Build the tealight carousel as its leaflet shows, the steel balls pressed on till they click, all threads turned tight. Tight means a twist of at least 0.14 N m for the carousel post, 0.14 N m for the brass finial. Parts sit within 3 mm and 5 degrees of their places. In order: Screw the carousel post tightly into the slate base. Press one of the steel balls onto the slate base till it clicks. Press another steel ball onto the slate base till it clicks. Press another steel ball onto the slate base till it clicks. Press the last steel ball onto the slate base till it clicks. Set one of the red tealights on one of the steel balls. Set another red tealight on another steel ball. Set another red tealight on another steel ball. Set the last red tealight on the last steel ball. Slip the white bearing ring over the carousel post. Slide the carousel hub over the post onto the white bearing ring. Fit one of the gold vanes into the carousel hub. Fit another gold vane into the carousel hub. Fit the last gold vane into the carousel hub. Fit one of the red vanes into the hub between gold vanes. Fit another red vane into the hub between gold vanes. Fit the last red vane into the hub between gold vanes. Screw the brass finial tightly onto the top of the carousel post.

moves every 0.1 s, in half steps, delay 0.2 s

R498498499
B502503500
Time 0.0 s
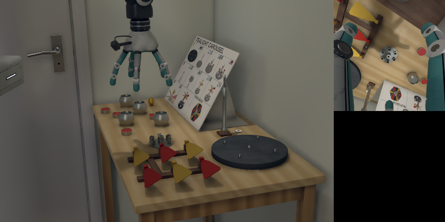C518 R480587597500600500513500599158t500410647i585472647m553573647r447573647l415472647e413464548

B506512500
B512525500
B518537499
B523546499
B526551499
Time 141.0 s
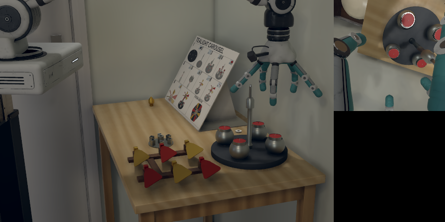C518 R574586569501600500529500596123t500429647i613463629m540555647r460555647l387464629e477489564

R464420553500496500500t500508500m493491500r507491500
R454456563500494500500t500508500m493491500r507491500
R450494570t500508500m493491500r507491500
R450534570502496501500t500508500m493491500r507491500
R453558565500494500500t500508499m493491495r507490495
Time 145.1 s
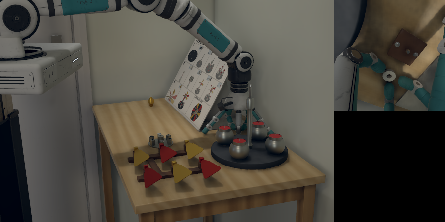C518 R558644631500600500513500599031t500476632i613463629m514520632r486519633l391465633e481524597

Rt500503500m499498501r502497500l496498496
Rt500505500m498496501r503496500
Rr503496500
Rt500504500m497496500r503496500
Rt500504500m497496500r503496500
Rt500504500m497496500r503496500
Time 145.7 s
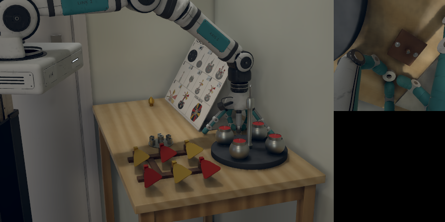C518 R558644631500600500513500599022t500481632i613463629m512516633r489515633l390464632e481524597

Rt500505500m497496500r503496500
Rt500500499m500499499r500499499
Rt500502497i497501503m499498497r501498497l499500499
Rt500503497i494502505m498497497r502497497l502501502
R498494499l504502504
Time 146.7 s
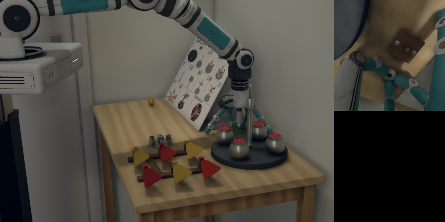C518 R558642631500600500513500599015t500484632i603467637m510513632r491512633l396466637e480521596

R497470486
R496456471i496501502
R497436454500506500500i501499499
R495422443500512500500
R496414439500522500500i499500500
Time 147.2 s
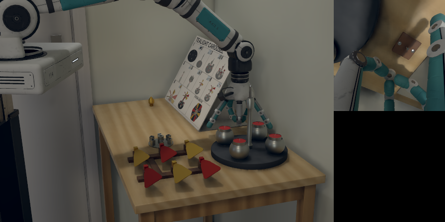C518 R558632625500600500515500599015t500484632i597469641m510513632r491512633l400467640e479510593

R499410438500534500500
R499408441499542502500
R501408442499544502500i497501502
R502410441500542500500
R501412438500542500500
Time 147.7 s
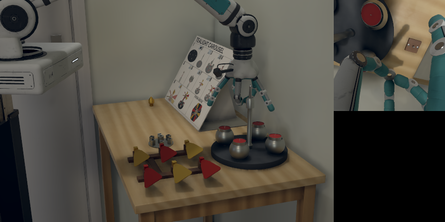C518 R557610611500600500541500591015t500484632i596469642m510513632r491512633l400467640e476494586

R502414433499544502500
R503420429501544503500
R505434426500540500500
R504456427500534500500
R502484443499524502500
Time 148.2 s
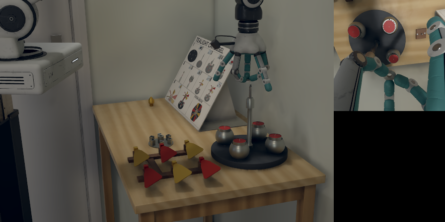C518 R559588593500600501574500568015t500484632i594469643m510513632r491512633l400467640e470480576

R501510467
R499518487
hold
R497500498
hold
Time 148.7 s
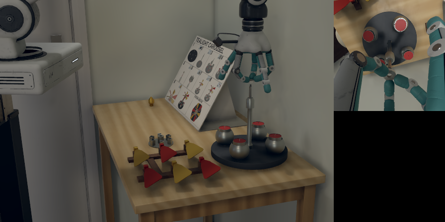C518 R560587583499600500583501556015t500484632i594469643m510513632r491512633l400467640e469478571

hold
R498504499
R498508499501500498500
R498512499
R497510498
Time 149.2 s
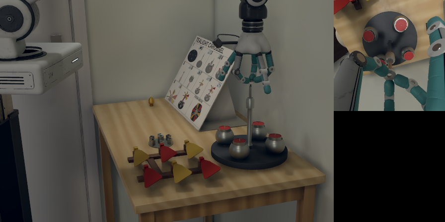C518 R560588583500600500582500557015t500484632i594469643m510513632r491512633l400467640e469479570

R497512498
R498512499
R498522499
R497536501
R498538499
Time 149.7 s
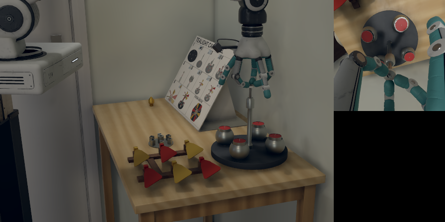C518 R560591583500600500582499557015t500484632i594469643m510513632r491512632l400467640e470480571

R497526498
R497512498
R496508499m497498498r503498498
hold
hold
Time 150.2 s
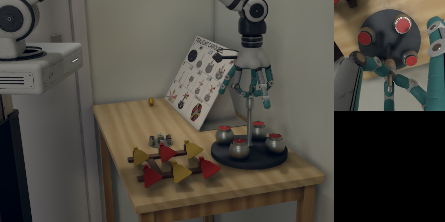C518 R560598583500600500582500557015t500484632i594469643m510513632r491512632l400467640e473483571

hold
Rt500501499m499499499r502499499
R497500498500498500500t500499500m500499500r500499500
R497500498500496500500m500501500r500501500
R497498498500496500500t500499500m500501500r499501500
R497498498500496500500t500498500m501501500
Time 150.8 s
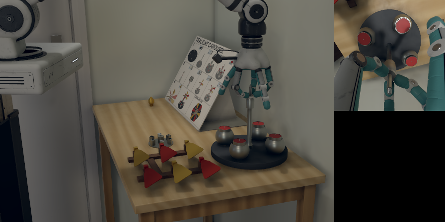C518 R560599583500600500582500557016t500484632i594469643m510513633r490512633l400467640e473483571

R498494499m501501500r499501500
R498478499t500495500i501500499m503504499r497505499l499500499
R498458499i510497494m503504500r497506500l494498495
R497444498t500496501i513496492r497504500l492497494
R494442501i512496491l490497492
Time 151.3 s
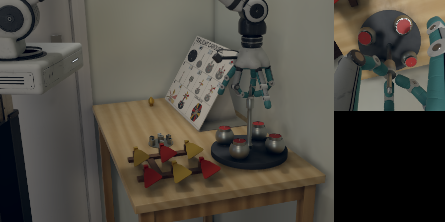C518 R559596583500600500581500559023t500480632i594469643m512516632r488515632l400467639e471481571

R475460512i506498495l493498494
R454482524500498500500i504499496l495499496
R431508533500490500500
R417526533500480500500i505498496
R409540530500472500500i504499497
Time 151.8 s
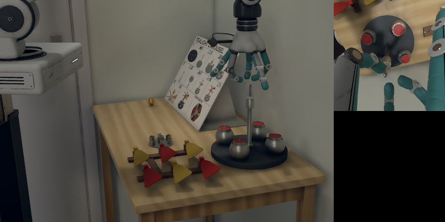C518 R553587587500600500580500561030t500477633i605466636m513518633r486518633l389464630e464473572

R411548524500468500500
R412554522502468501500i504499497l500500499
R413554521502468501500i504499496
R413554518500468500500
R413556518500466500500i504499496
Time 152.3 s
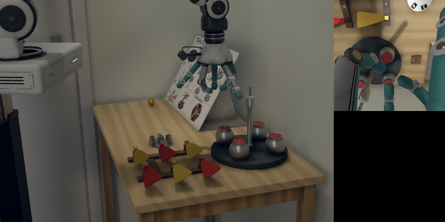C518 R529600595500600500560500580030t500477633i609465633m513518633r486518633l388464630e457467576

R413556521500466500500i502499498l500500501
R414556523500468500500
R415554524502468501500l500500501
R418554528502470501500i504499496
R426556530500480500500
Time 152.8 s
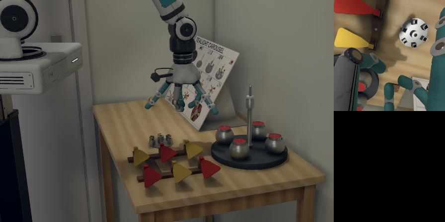C518 R506615601501600500533500594030t500477633i609465633m513518633r486518633l387464629e455467582

R439556529500490500500
R463552518i502499498l499499499
R484544506
R497524501
R498506499i504499496l499500499
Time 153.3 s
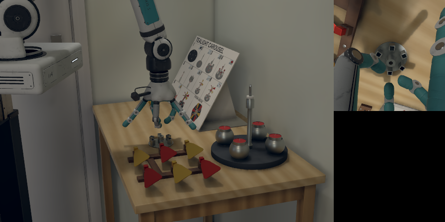C518 R492631608500600500520500598030t500477633i609465633m513518633r486518633l388464630e459474591

hold
hold
R498514499t500501500i504498496m499499500r501499500
R498530499t500502499i503499497m499498499r502499499l499500499
R498532499t500501500i504498496m499499500r501499500
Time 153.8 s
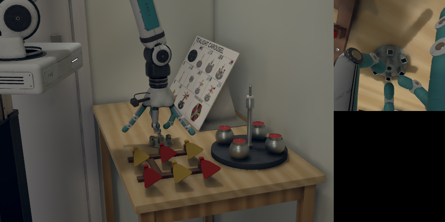C518 R491633608500600500520500598030t500477633i609465633m513518633r486518633l389464631e460476592

R498524499l498499498
Rl497499497
R497502498i504499496
Ri503499497l499499498
Rl498499498
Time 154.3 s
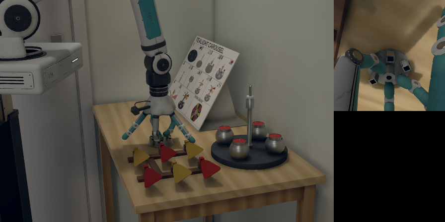C518 R491639608500600500520500598026t500478633i610464631m512517632r487517632l388464630e463480593

Rt500502500i502499498m499499500r501500501l499500499
Rt500505500m497496501r503497501
Rt500505500l499500499
Rt500505500m497496500r503496500
Rt500505500i501500499m497496500r503496500
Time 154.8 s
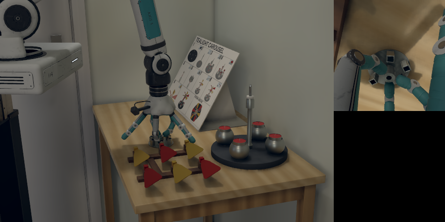C518 R491639608500600500520500598019t500482633i612463630m510514633r490515633l388464630e463480593

Rt500501499m499499499r500499499
Rt500502497i500501500m498497497r501498498l502500501
Rt500505495i497501502m497496495r503496496l506502505
R498494499t500507495i495502505m496495495r504495496
R498476499t500506496i494502505l506502505
R502454497500504500500i495501504m497495497l506502505
